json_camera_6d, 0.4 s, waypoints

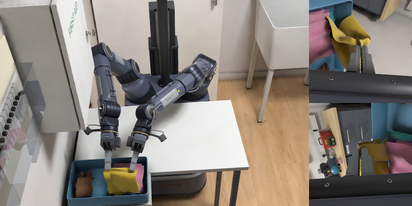R -176 243 1470, 0 95 -30, 3 30 95, 3. L -84 245 1471, -24 92 -31, 10 -30 -95, 2. Base. Camera 2169, -5 -75 -66
{"right": {"position": [-0.176, 0.243, 1.470], "rotation": [-1.000, 0.008, 0.028, 0.029, 0.304, 0.952], "gripper": 0.003}, "left": {"position": [-0.084, 0.245, 1.471], "rotation": [0.967, 0.255, 0.020, 0.098, -0.296, -0.950], "gripper": 0.002}, "base": [0.000, 0.000, 0.000]}

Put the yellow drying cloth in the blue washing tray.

{"right": {"position": [-0.179, 0.218, 1.524], "rotation": [-1.000, 0.003, 0.021, 0.021, 0.096, 0.995], "gripper": 0.000}, "left": {"position": [-0.087, 0.216, 1.522], "rotation": [0.974, 0.223, 0.044, 0.067, -0.096, -0.993], "gripper": 0.000}, "base": [0.000, 0.000, 0.000]}
